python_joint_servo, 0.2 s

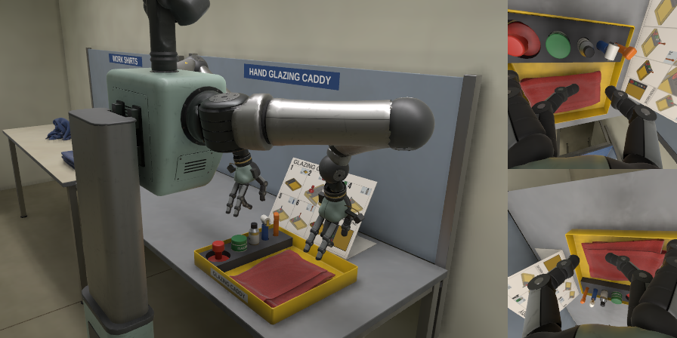R joints 101 61 -120 131 -58 -21 -27, 445 -246 222, 28 10 -96, -96 1 -28, 39, tips 0 -29 145, 23 102 129, 0 28 147, -23 102 130. L joints 103 32 -122 130 -58 -23 1, 437 114 221, 27 -10 -96, 96 1 27, 40, tips 0 29 145, 23 -102 129, 0 -28 147, -23 -102 129. Torso joints 900. Base. Camera -443 -958 772, 60 74 -30, 78 -63 1
right.servo_j([1.764, 1.066, -2.097, 2.284, -1.018, -0.374, -0.468])
right.gripper.move(0.039)
right.move_thumb(0.000, -0.029, 0.145)
right.move_index(0.023, 0.102, 0.129)
right.move_middle(0.000, 0.028, 0.147)
right.move_ring(-0.023, 0.102, 0.130)
left.servo_j([1.799, 0.561, -2.127, 2.263, -1.016, -0.400, 0.021])
left.gripper.move(0.040)
left.move_thumb(0.000, 0.029, 0.145)
left.move_index(0.023, -0.102, 0.129)
left.move_middle(0.000, -0.028, 0.147)
left.move_ring(-0.023, -0.102, 0.129)
torso.move(0.900)
base.move(0.000, 0.000, 0.000)

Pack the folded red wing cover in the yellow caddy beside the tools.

finish()
